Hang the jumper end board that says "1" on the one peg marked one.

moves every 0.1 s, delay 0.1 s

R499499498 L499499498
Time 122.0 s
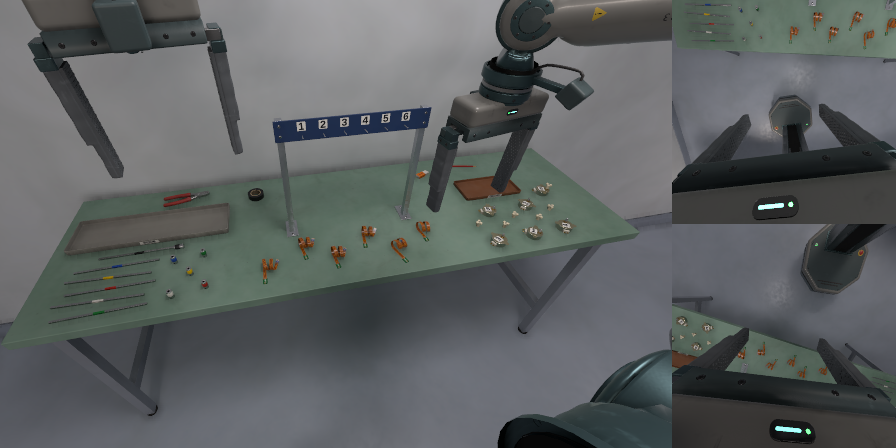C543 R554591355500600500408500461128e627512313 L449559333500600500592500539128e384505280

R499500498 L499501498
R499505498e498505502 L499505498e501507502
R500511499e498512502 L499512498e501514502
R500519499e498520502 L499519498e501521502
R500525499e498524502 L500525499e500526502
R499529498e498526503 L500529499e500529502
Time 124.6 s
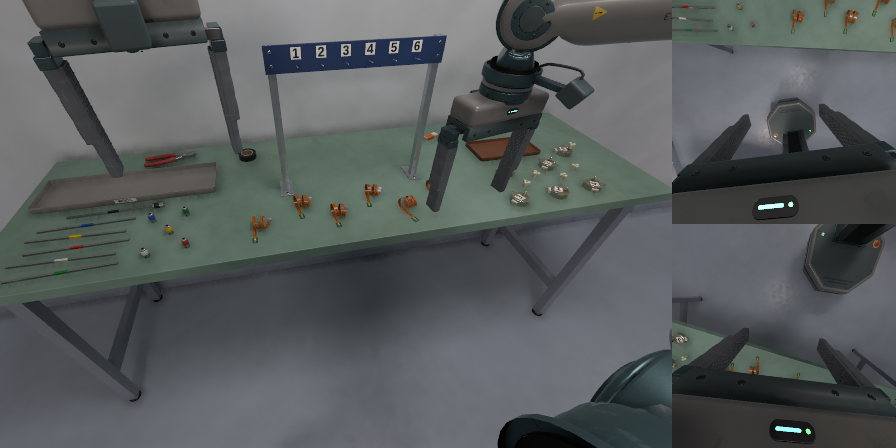C543 R554591355500600500408500461128e627512313 L449558333500600500592500539128e384505280

R499500499 L499501499
hold
L499500499
R501501499501500501492
R505505500502500505500
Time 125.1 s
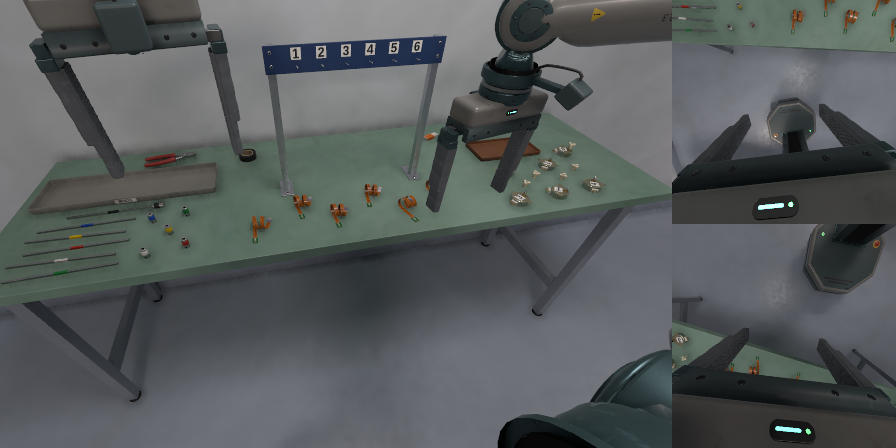C543 R554591355500600500408500461128e627512313 L449559333500600500592500539128e384505280

R510511501503500511485
R515518503504501517500
R517523505505501520492e547589474
R515525506505501519500e538596476
R510523507505501517500
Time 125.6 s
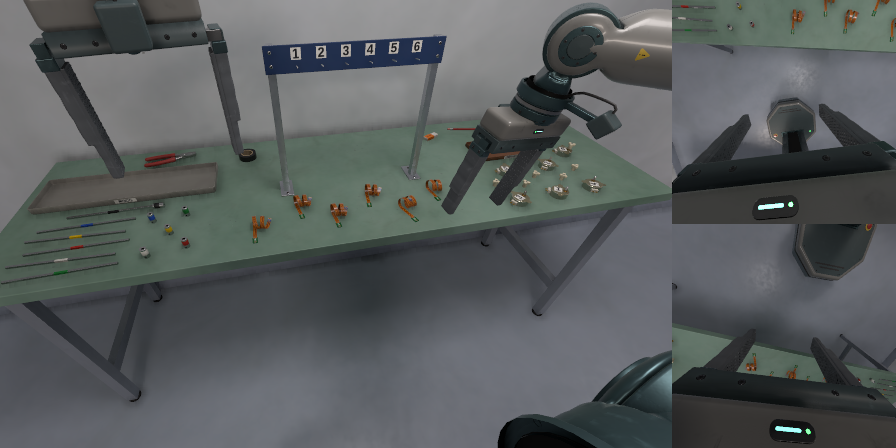C543 R559598357480598505409483462103e641533307 L449559333500600500592500539128e384505280

R506523509505501516492e509610489
R505530512505501518500e500616483
R505538517505502519492e493607477
R499546524505503519500
R489549530505503516492
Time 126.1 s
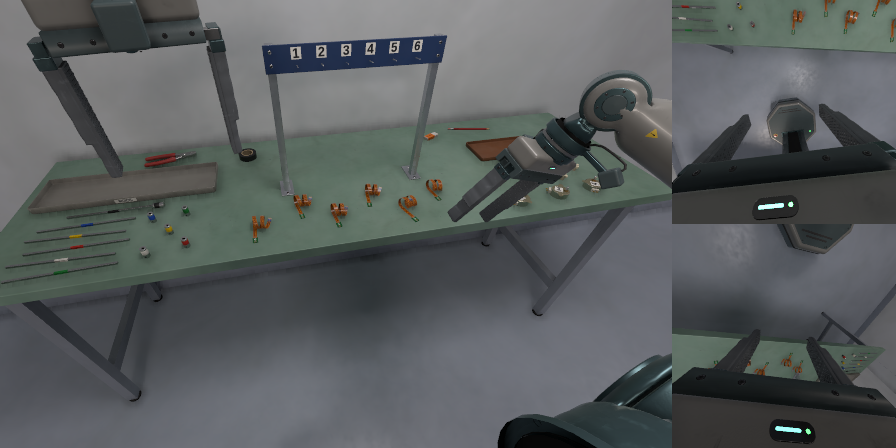C543 R562611363454588512416461461087e646581299 L449559333500600500592500539128e384505280

R477548535504503511500
R468543537503503505492e483520518
R463536535502503500500e479512531
R461531533501503496491e472515538
R460527531501503493500e460524544
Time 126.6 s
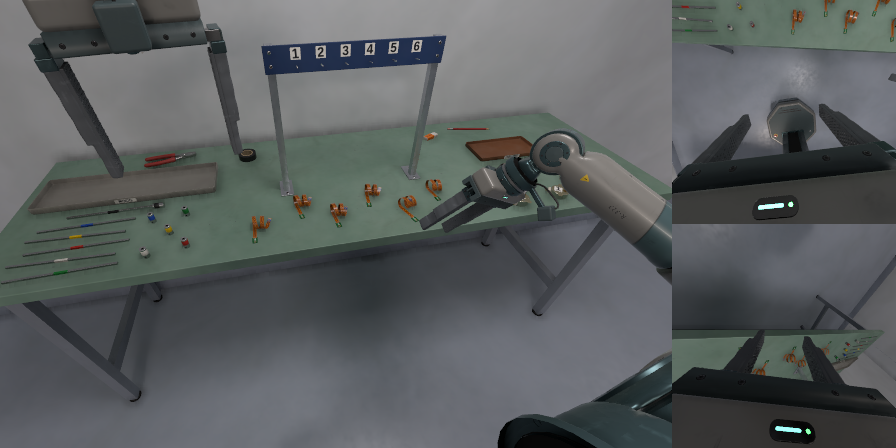C543 R551630378444581517420453462062e639599300 L449559333500600500592500539128e384505280

R457524531500502490492e449530548
R453522531499502488500e440529552
R449520532499502486492e433522555
R447519532499502484500e428516555
R446518531499502483492e423510553
